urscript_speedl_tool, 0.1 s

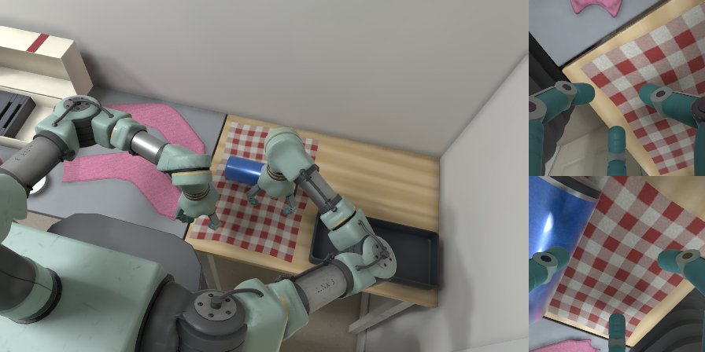R 59 912 440, -4 100 2, -25 1 -97, 84, tips 0 -55 147, 42 24 147, -40 24 147. L -120 924 391, 0 100 0, 25 0 97, 46, tips 0 31 146, 27 -16 146, -27 -15 146. Base. Camera 1010, 3 87 48, 100 -4 0

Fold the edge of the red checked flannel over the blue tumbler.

speedl(in_tool([0.061, 0.158, 0.036, 0.00, 0.00, 0.00]), a=5) # right
rq_move(137) # right
set_thumb([0.000, 0.024, 0.000]) # right
set_index([-0.028, -0.018, 0.000]) # right
set_middle([0.031, -0.017, 0.000]) # right
speedl(in_tool([-0.023, 0.000, 0.062, 0.00, 0.00, 0.00]), a=5) # left
rq_move(172) # left
set_thumb([0.000, 0.000, 0.000]) # left
set_index([0.000, 0.000, 0.000]) # left
set_middle([0.000, 0.000, 0.000]) # left
set_base([0.000, 0.000, 0.00])
